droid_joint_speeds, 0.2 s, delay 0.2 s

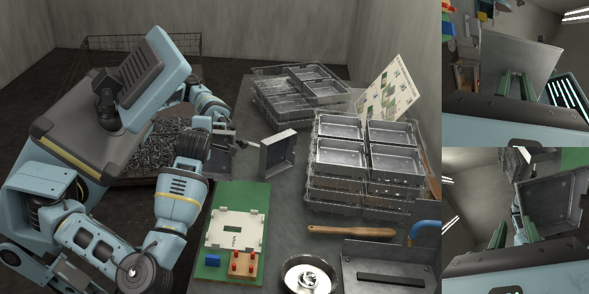R joints 118 31 -52 116 -72 53 -97, 423 43 352, -4 95 -32, 2 -32 -95, 36. L joints -68 111 92 127 22 34 -30, 422 106 240, 4 -98 22, -2 22 98, 21. Torso joints 274. Base. Camera 662 -1001 989, -16 82 -54, 98 19 0

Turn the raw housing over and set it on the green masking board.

[0.00, 0.00, 0.00, 0.00, 0.00, 0.00, -0.01, 0.67, 0.02, 0.00, -0.02, -0.01, 0.01, 0.01, 0.00, 1.00, 0.000, 0.000, 0.000, 0.00]
